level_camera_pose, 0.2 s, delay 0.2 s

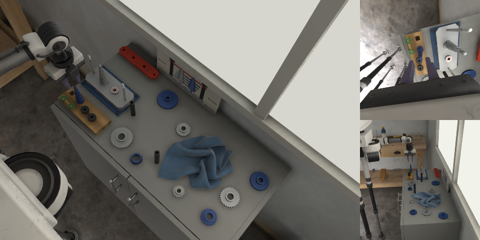R -288 932 581, 0 100 1, 67 -1 75, 29. Base. Camera 1081, 7 90 44, 100 -7 0
R428733395500600501567499575029 B500500500

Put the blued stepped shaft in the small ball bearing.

R428735395500600501567500575029
